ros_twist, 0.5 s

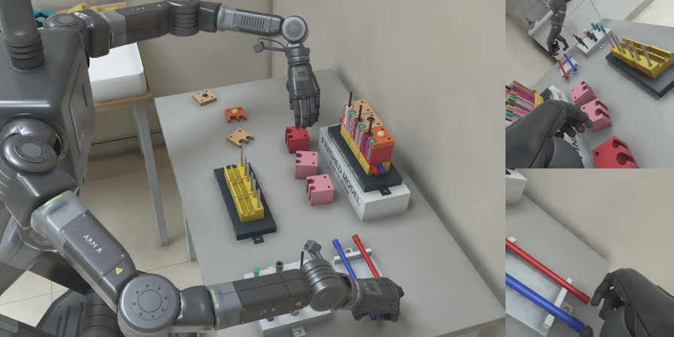R 673 -338 40, 21 4 -98, 96 20 21, 16, tips 17 25 106, 17 68 108, 6 43 74, -10 40 66, -21 39 60. L 577 237 113, 1 -1 -100, -10 100 -1, 72, tips 15 -3 124, 21 -90 125, 4 -91 126, -13 -91 121, -28 -91 108. Base. Camera 381 -965 1037, 5 73 -68, 100 -7 -1

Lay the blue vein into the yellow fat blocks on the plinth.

right_twist: {linear: {x: -0.002, y: 0.001, z: -0.029}, angular: {x: 0.00, y: 0.00, z: 0.00}}
right_gripper: {position: 0.010}
right_thumb: {thumb_x: 0.002, thumb_y: 0.010, thumb_z: 0.001}
right_index: {index_x: 0.002, index_y: -0.009, index_z: 0.000}
right_middle: {middle_x: 0.000, middle_y: 0.000, middle_z: 0.000}
right_ring: {ring_x: 0.000, ring_y: 0.000, ring_z: 0.000}
right_little: {little_x: 0.000, little_y: 0.000, little_z: 0.000}
left_twist: {linear: {x: 0.001, y: 0.000, z: 0.000}, angular: {x: 0.00, y: 0.01, z: 0.00}}
left_gripper: {position: 0.072}
left_thumb: {thumb_x: 0.000, thumb_y: 0.000, thumb_z: 0.000}
left_index: {index_x: 0.000, index_y: 0.000, index_z: 0.000}
left_middle: {middle_x: 0.000, middle_y: 0.000, middle_z: 0.000}
left_ring: {ring_x: 0.000, ring_y: 0.000, ring_z: 0.000}
left_little: {little_x: 0.000, little_y: 0.000, little_z: 0.000}
cmd_vel: {linear: {x: 0.000, y: 0.000}, angular: {z: 0.000}}
